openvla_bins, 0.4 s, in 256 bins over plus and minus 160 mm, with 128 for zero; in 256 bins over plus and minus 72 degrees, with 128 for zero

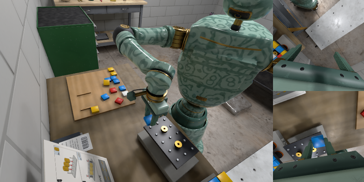R 55 109 573, -8 74 67, -41 -63 66, 37. L 583 212 381, -7 74 67, 91 32 -25, 110. Base. Camera 625, 7 -74 -67

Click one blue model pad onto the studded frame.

163 149 129 129 118 119 1 128 128 128 128 128 128 255 128 128 128
